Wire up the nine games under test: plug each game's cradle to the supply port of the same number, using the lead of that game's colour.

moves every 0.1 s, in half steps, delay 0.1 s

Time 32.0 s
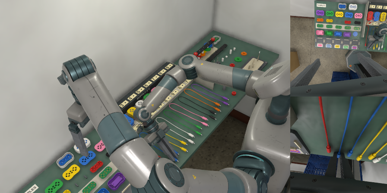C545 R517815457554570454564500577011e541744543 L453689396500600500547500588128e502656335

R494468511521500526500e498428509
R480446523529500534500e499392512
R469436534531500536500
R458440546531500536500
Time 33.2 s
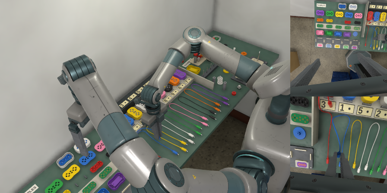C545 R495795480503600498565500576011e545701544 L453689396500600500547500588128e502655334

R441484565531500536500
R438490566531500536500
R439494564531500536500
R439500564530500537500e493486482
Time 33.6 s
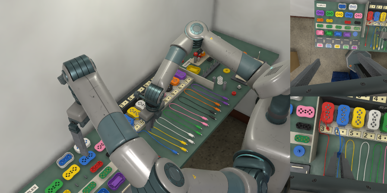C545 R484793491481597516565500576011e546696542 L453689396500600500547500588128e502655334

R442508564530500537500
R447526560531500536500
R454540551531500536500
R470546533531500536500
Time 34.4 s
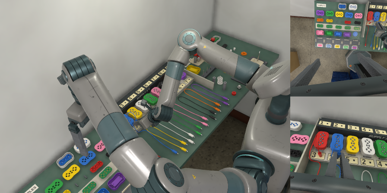C545 R471802505447571545565500576011e538703535 L453689396500600500547500588128e502655335

hold
hold
R502506501
R500512500
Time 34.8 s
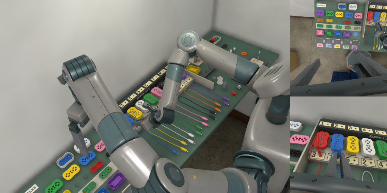C545 R471803505446571546564500577011e538703535 L453689396500600500547500588128e502655335

R502518501
R502518501
R502520501
R503522500
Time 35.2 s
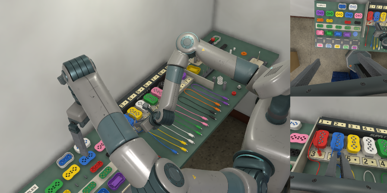C545 R470806505446571546564500576011e537706535 L453689396500600500547500588128e502655335

R503528500
R502536501
R502534501
hold
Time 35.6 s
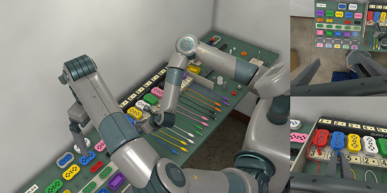C545 R470808505445569547565500576011e536708534 L454689395500600500547500588128e502655335

R504514501
R504502501
R504500501
hold
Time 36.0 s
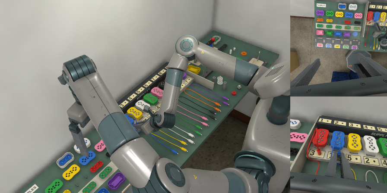C545 R470808505445570547565500576011e536708534 L453690396500600500547500588128e502656335

hold
hold
hold
R503500500498500499513
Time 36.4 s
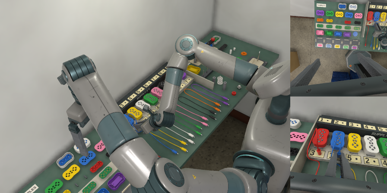C545 R470808505446570546564500576011e536708534 L453689396500600500547500588128e502655335

hold
hold
hold
R506496499498500499500
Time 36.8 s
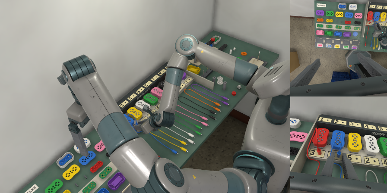C545 R470808505446571546565500576024e536708535 L453689396500600500547500588128e502655335

R513486492490500487500
R526474482481500476500
R539464472474498468500
R552462464472498464500
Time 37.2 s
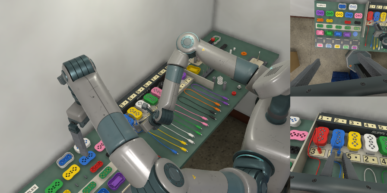C545 R473806503453578541565499576024e540703538 L453689396500600500547500588128e502655335

R558466459470498463500e531462526
R561470459470498463500e530472527
R566478459470498463500e525486526 L502498501
R569484462470498463500e524500531
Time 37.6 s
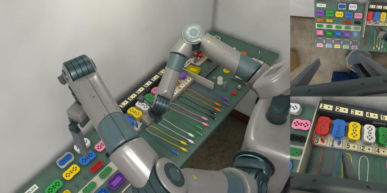C545 R481800497469591527563499577024e544697541 L453689396500600500547500588128e502655335

R570490463470498463500e522512534
R572494464469498464500e518524533
R574498465470498463500e513532530
R572502467470498463500e510540527
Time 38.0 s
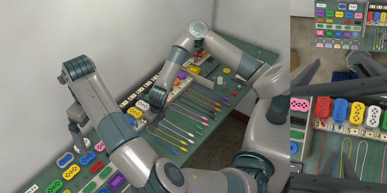C545 R495798490493599507562499579024e548699548 L453689396500600500547500588128e502655335

R572508467470498463500e508546526
R573512470470498463500
R573518470470498463500
R569522472470498463500
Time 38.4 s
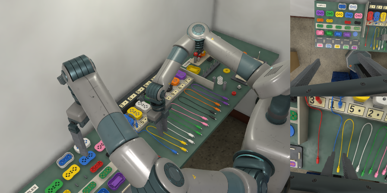C545 R507800484515598490560499580024e550707552 L453689396500600500547500588128e502656335

R560528473470498463500
R547528478472498464500
R531522486481498476500
hold
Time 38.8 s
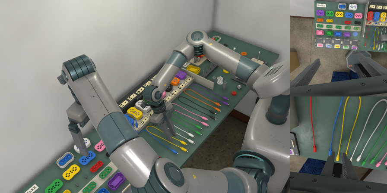C545 R517805479537589473559500581024e550720555 L453689396500600500547500588128e502656335

R507502498497500498500
hold
hold
R502498501
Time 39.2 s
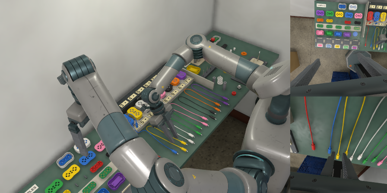C545 R518806479539587471559500581024e550721555 L453689396500600500547500588128e502656335

hold
R513504492495500494500
R534512478486500482500e492534494
R551524466479498472500 Le496500505
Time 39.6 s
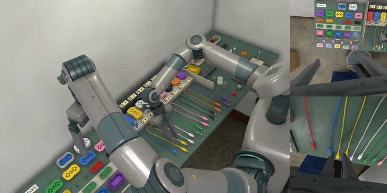C545 R520807477543585469559500581024e550723555 L453689396500600500547500588128e502656335

R555532464475498466500
R546532469479498472500
R534534478487500480500
R522526487
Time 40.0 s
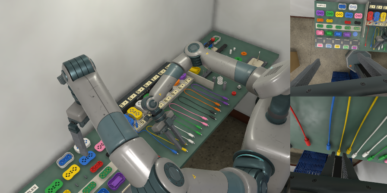C545 R528812472557571459558500581024e548734553 L453689396500600500547500588128e502655335

R512518494
hold
hold
R502502501499500502476
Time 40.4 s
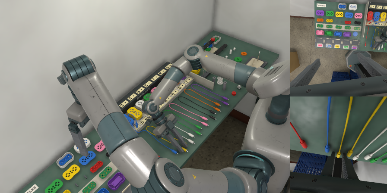C545 R529815471558570459559499581024e548737553 L453689396500600500547500588128e502655334

hold
hold
R503502502502500501500
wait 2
R498486506510500513500
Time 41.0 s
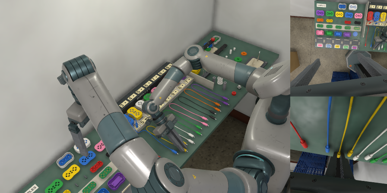C545 R529815471557570458559500581011e548737553 L453689396500600500547500588128e502655335

R493468512521500526500
R480446523528502536500
R470438533530502537500
R458438543528502536500
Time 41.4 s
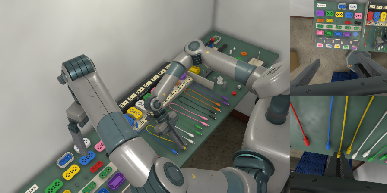C545 R527811473548581466559499581011e549727555 L453689396500600500547500588128e502655335

R450446553528502536500
R445454556528502536500e515416496
R443460559528502536500
R443466559528500536500
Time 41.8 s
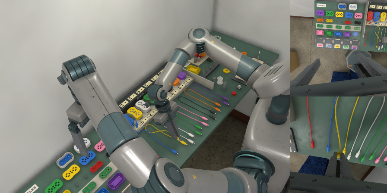C545 R518800482526595482561498580011e553707555 L453689396500600500547500588128e502656335

R441468561530500537500
R440474563530502537500
R439478564530502537500e510452490
R439482564530502537500e509458492
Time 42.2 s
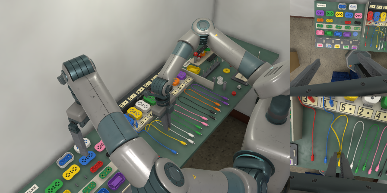C545 R508795492507600497561498579011e555700555 L453689396500600500547500588128e502656335

R439484564530502537500e506464489
R437488563528502539500e503476492
R439494564530502537500e497486490
R439500564530502537500e493498492
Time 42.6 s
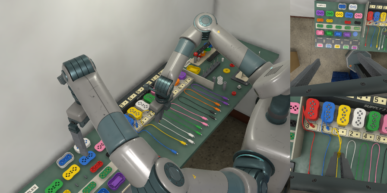C545 R497793503484598515563498578011e557693553 L453689396500600500547500588128e502655335

R440510563530502537500e486510492
R444526558530500537500
R453540549530500537500
R469546532530502537500
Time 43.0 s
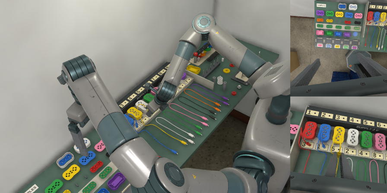C545 R485796515461586534564498577011e553696551 L453689396500600500547500588128e502655335

R486542515528502536500
R498526503518502526500
hold
hold
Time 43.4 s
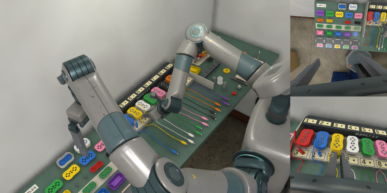C545 R481802518447571546565500576011e548704548 L453689396500600500547500588128e502655335

hold
hold
hold
hold
R500506500
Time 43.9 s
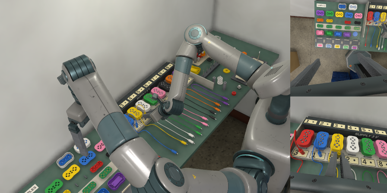C545 R482803518447571546565500576011e547704548 L453689396500600500547500588128e502655335

R499514502
R499520502
R502520501
R502520501
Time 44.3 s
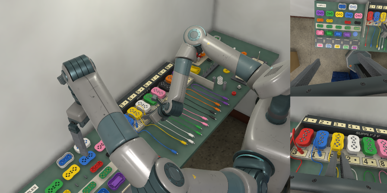C545 R481806518447571546565500576011e547707548 L453689396500600500547500588128e502655335

R502522501
R502528501
R502534501
R500532503
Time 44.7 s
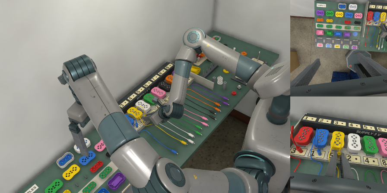C545 R481808518445569547565500576012e545709548 L454689396500600500547500588128e502655335

R502524501
R502514501
R502504501
R502502501
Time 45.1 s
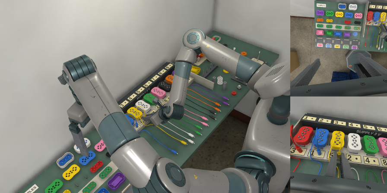C545 R481808518446569547565500576011e546709548 L453689396500600500547500588128e502656335

R502500501
R502500501498498499500
hold
hold
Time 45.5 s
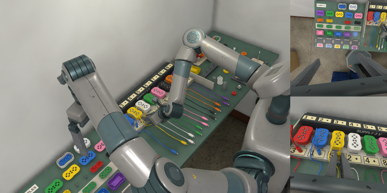C545 R481808518446570546565500576011e546709548 L453689396500600500547500588128e502656335

R502500501500500500513
hold
hold
hold
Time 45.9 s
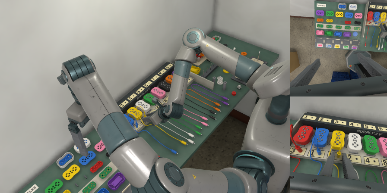C545 R481808518446571546565499576024e546709548 L453689396500600500547500588128e502655335

R504496498498500499500
R514486491490500487500
R526474482480500477500e526454515
R539464472471500468500e535440516
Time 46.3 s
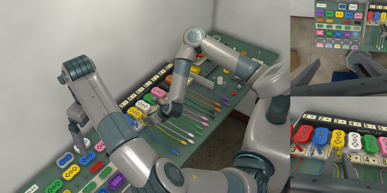C545 R483806517451576543565499576024e548705549 L453689396500600500547500588128e502655335

R550462463469500464500
R558466459469500464500
R561472459469500464500
R566480459469500464500
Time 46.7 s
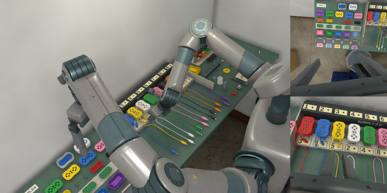C545 R492801510469591527565499576024e554696553 L453689396500600500547500588128e502655335

R567484461468500463500
R569490462468500463500
R571494466469500464500
R574498465469500464500e519522524
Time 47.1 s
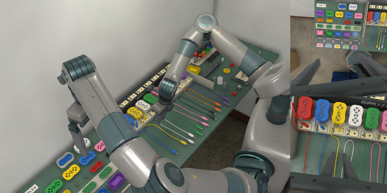C545 R502799504487599511565500576024e558696556 L453689396500600500547500588128e502655335

R572502467469500464500e518530526
R572506467469500464500e515538526
R573512470469500464500e512550527
R571518469469500464500e508554523
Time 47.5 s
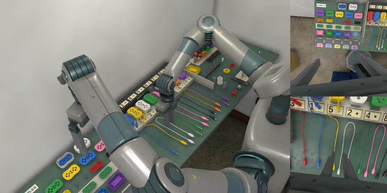C545 R516800497511599491565500576024e563702562 L453689396500600500547500588128e502655335

R567524471469500464500
R559528472469500464500
R548530476471500466500
R531520486480500477500
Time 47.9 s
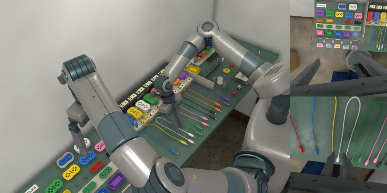C545 R526804493530592475565500576024e563710565 L453689396500600500547500588128e502655335

R515510494488500489500
hold
hold
hold
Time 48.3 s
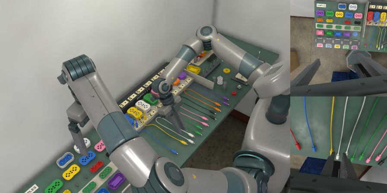C545 R528806492536588468565501576024e563717566 L453689396500600500547500588128e502655335

hold
hold
R503500500
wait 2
R524508481491500488500
R546518465481500476500
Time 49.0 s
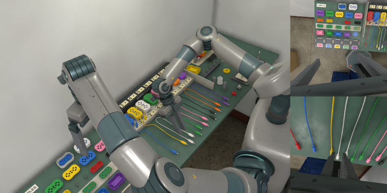C545 R529806491538587467565501576024e563718566 L453689396500600500547500588128e502655335

R557530458474498465500e485574496
R552534461472500467500e486576492 Le496502505
R538534469480500477500
R526530479
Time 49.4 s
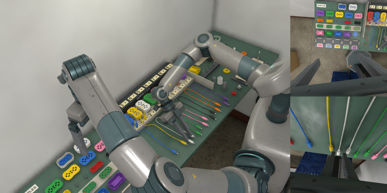C545 R537811485552573456564500577024e561727565 L453689396500600500547500588128e502655334

R513518490
R508516496
hold
hold
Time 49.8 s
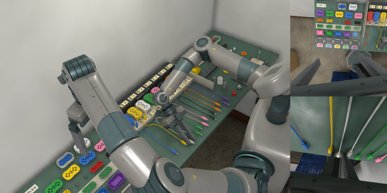C545 R539815483554571454564500576024e561733565 L453689396500600500547500588128e502656335

R502502501500500500476
hold
hold
R503502500502500501500
hold
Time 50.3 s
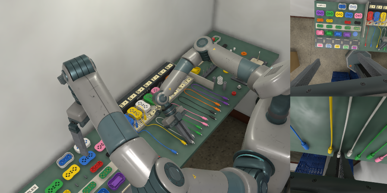C545 R539815483555570454564500577011e561733565 L453689396500600500547500588128e502656335

hold
R498486503510500513500
R493470510521500526500
R479448522529500534500
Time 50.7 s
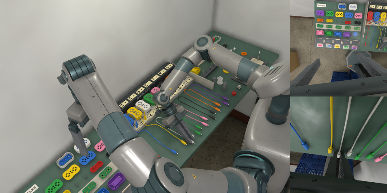C545 R538813483550576458564500577011e562728565 L453689396500600500547500588128e502656335

R469438534531500536500e514396501
R458438546529500534500
R450446553529500534500
R447454557529500534500
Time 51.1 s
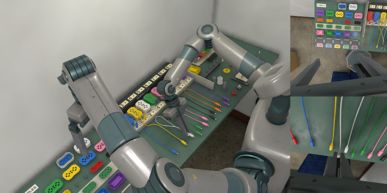C545 R532803490532591474564500576011e565711566 L453689396500600500547500588128e502656335

R445460559531500536500
R444466561531500536500e515438494
R441470561531500536500e513442492
R440474563531500536500e512448491
